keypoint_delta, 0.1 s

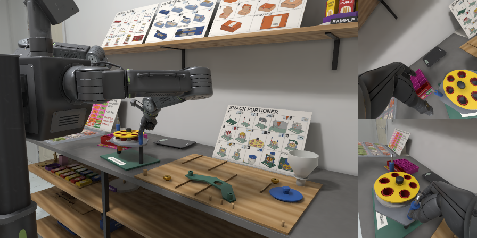R -171 260 1180, -41 91 7, 17 0 99, 9, tips 13 23 105, 13 52 106, 6 37 53, -9 35 48, -18 34 43. L -319 88 1298, 0 100 0, -51 0 -86, 54, tips 13 6 104, 12 -85 105, 5 -36 62, -8 -34 55, -18 -32 50. Base. Camera 420, 0 16 99, 100 -1 0

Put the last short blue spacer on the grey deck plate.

R501499500498499496500499504t500498500i500502500m500500500r500500500l500499500 L500500500498500496502500504t500500500i500500500m500500499r500500500l500500500 B500500500
